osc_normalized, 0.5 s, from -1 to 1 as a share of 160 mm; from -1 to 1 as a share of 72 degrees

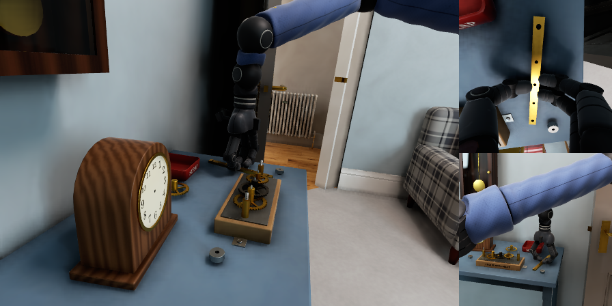R 710 -294 7, 0 0 -100, -9 -100 0, 9, tips 0 -17 159, 15 14 160, -15 14 160. Base. Camera 443 402 299, 38 -87 -32, -91 -42 7

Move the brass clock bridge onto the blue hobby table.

[-0.002, -0.001, -0.005, 0.000, 0.000, 0.000, 0.69, 0.000, -0.081, 0.020, 0.000, 0.080, 0.013, 0.000, 0.074, 0.013, 0.000, 0.000, 0.000]
